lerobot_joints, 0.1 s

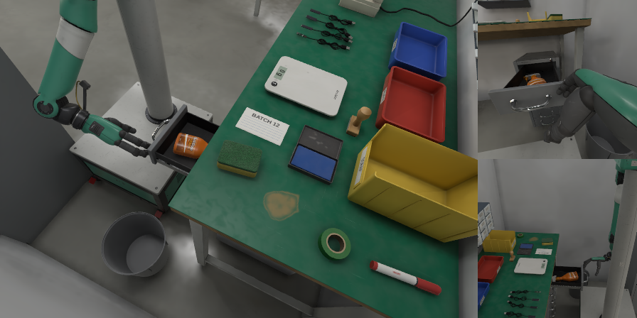R joints 17 -10 53 52 -85 -98, 179 157 563, -50 41 -77, 40 89 21, 98, tips 22 -2 154, 30 114 155, 6 118 154. Camera 536 618 1339, -50 -13 -86, -42 90 11
{"j1.pos": 16.5, "j2.pos": -10.2, "j3.pos": 53.3, "j4.pos": 51.7, "j5.pos": -85.1, "j6.pos": -98.3, "grip.pos": 82, "thumb_x.pos": 21.7, "thumb_y.pos": -2.1, "thumb_z.pos": 153.5, "index_x.pos": 29.6, "index_y.pos": 113.9, "index_z.pos": 155.1, "middle_x.pos": 5.7, "middle_y.pos": 117.7, "middle_z.pos": 154.1}

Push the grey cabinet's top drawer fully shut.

{"j1.pos": 3.3, "j2.pos": -11.3, "j3.pos": 54.0, "j4.pos": 61.1, "j5.pos": -77.4, "j6.pos": -93.8, "grip.pos": 85, "thumb_x.pos": 21.8, "thumb_y.pos": -2.7, "thumb_z.pos": 152.6, "index_x.pos": 29.6, "index_y.pos": 119.9, "index_z.pos": 154.1, "middle_x.pos": 6.0, "middle_y.pos": 118.2, "middle_z.pos": 154.1}
